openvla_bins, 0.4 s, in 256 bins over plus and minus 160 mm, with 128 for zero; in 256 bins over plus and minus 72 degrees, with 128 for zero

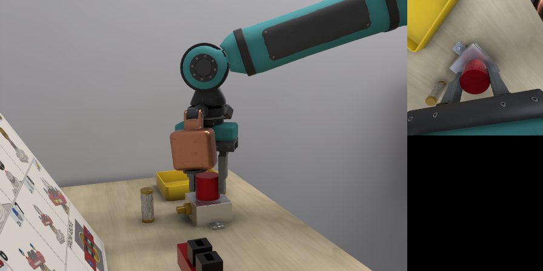R 7 96 747, 1 98 19, 97 3 -25, 46. Camera 301, -2 -98 -19

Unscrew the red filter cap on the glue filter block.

128 128 128 126 44 112 83
